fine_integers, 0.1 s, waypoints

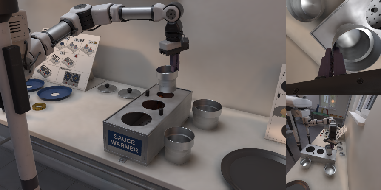R 702 -362 1090, 11 -6 -99, -89 45 -12, 4. Base. Camera -304 -757 1445, 81 43 -41, 48 -88 2
70196,-36231,108991,-16152,26185,-1617,363,0,0,0

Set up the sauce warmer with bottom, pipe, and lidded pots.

70772,-35644,108191,-15431,26562,-1575,28,-15,-27,-3
